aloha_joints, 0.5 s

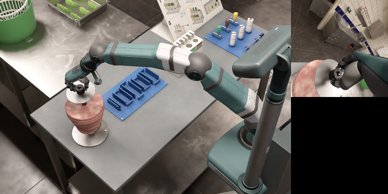R joints -35 40 57 46 -17, 643 416 304, 12 -13 -98, 67 75 -2, 27, tips 16 24 124, 22 66 125, 4 64 125. Torso joints 680. Base. Camera -429 904 1535, 52 -40 -75, -65 -76 -4
[-0.613, 0.703, 0.987, 0.802, -0.289, 0.28, 0.016, 0.024, 0.124, 0.022, 0.066, 0.125, 0.004, 0.064, 0.125, 0.680, 0.000, 0.000, 0.000]

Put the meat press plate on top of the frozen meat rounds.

[-0.611, 0.724, 1.104, 0.663, -0.290, 0.12, 0.018, 0.042, 0.119, 0.021, 0.054, 0.121, 0.004, 0.060, 0.123, 0.680, 0.000, 0.000, 0.000]
